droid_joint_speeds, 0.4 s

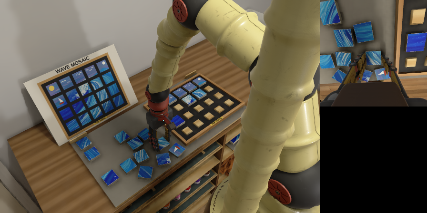R joints -16 25 41 93 1 21 -1, 518 143 38, 0 0 -100, 28 -96 0, 51. Torso joints 263. Base. Camera -160 341 940, 68 -20 -70, -33 -94 -5

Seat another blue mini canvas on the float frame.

[0.00, -0.02, -0.01, 0.01, 0.00, 0.02, 0.01, 0.65, 0.000, 0.000, 0.000, 0.000]
